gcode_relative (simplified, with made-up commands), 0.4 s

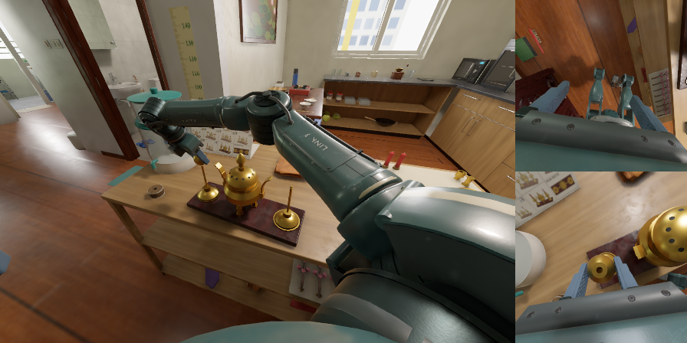R 636 -204 199, 15 -45 -88, -95 -32 0, 45. L 314 160 355, 0 0 -100, 0 -100 0, 110. Base. Head -37 36. Camera 99 -53 519, 65 -49 -59, -60 -80 0

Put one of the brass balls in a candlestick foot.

T1 G91 G1 X0.3 Y-0.2 Z-11.1 A0.0 B0.0 C0.0 S38.7
